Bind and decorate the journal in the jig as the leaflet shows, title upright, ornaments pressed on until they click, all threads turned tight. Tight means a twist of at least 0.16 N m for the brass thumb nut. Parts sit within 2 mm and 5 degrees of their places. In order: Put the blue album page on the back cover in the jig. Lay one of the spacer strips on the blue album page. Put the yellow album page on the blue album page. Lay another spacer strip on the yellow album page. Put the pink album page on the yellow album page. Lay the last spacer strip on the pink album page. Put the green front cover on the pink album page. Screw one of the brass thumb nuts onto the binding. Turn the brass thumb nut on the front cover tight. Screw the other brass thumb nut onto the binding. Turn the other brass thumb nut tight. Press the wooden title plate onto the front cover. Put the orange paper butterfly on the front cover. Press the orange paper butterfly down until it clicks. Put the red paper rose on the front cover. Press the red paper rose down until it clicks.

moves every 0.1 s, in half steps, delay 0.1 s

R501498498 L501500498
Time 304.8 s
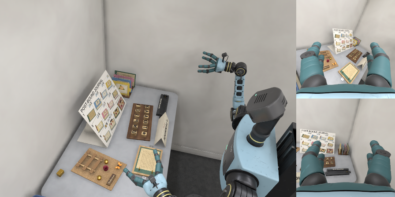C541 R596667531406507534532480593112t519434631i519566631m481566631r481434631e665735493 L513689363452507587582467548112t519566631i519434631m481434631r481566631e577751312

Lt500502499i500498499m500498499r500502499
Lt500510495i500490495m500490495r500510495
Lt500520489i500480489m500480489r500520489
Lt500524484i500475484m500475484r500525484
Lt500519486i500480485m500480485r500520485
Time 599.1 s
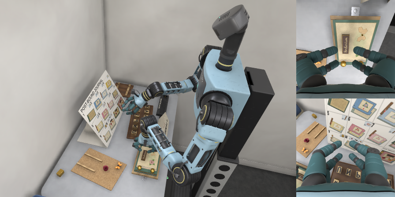C541 R487727478425565486482500598016t519484631i519516631m481516631r481484631e595701522 L519756428500600499598500482029t518523609i519477609m481477609r481523609e558701363

Lt500505507i500495507m500495507r500505507
Lt500518517i500482518m500482518r500518518
Lt500531520i500467521m500467521r500534521
Lt500535515i500466516m500466516r500534516
Lt500523507i500472507m500472507r500528507
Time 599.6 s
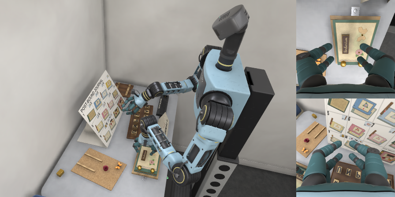C541 R487727478425565486482500598016t519484631i519516631m481516631r481484631e595701522 L519756428500600499598500482074t518546628i519456628m481456628r481545628e558701363

Lt500513501
hold
Lt500503499
Lt500495500i500506500m500506500r500495500
L499498497501500505500t500489500i500512500m500512500r500488500
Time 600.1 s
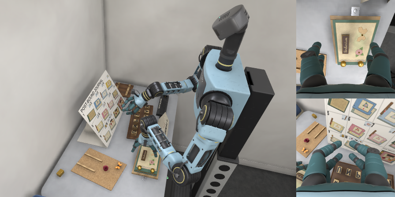C541 R487727478425565486482500598016t519484631i519516631m481516631r481484631e595701522 L519756428500600499598500482112t518565631i519434631m481434631r481566631e558701363

L498494496504500509500t500488500
L493490492509502517500t500489499i500510499m500510499r500490499
L490486490512504523500t500489499i500510499m500510499r500490499
L487484486514504529500t500489500i500511500m500511500r500490500
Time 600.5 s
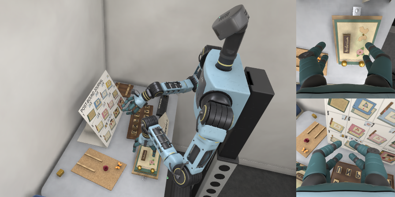C541 R487727478425565486482500598016t519484631i519516631m481516631r481484631e595701522 L518755428495600501598505482090t518553631i519446631m481446632r481554632e559701361

L483482486516504532500t500488500i500512500m500512500r500489500
L481482485517504535500t500487500i500512500m500512500r500488500
L479482484517504535500t500488500i500512500m500512500r500489500e519476442
L478484483517506535500t500488500i500512500m500512500r500489500
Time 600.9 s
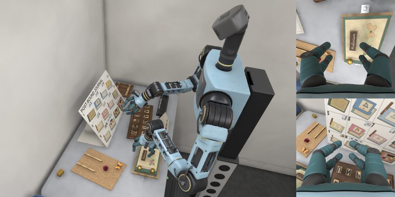C541 R487727478425565486482500598016t519484631i519516631m481516631r481484631e595701522 L515752426478597510595524481063t518538631i519459631m481459631r481542631e563698353

L474486481516506537500t500490500i500512500m500512500r500488500
L471486479514508536500t500495500i500511500m500511500r500488500
L465488476512508535500t500496500i500505500m500505500r500495500
L457490471508508530500t500499500i500501500m500501500r500498500
